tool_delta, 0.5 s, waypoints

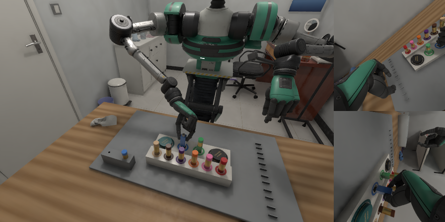R 63 428 419, -24 66 -71, 95 -1 -32, 6, tips 16 32 125, 15 62 125, 6 45 63, -10 43 56, -22 42 51. L 342 321 415, 0 100 1, 31 -1 95, 15, tips 15 -26 125, 16 -68 126, 6 -43 74, -10 -40 66, -21 -39 60. Base. Camera 1292, 0 59 81, 100 0 0

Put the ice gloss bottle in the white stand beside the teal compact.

R509502511500500498494t500515495i503485495m500500501r500500500l501499501 L500500500500501501501t500500500i500500500m500500500r500500499l500500500 B500499500
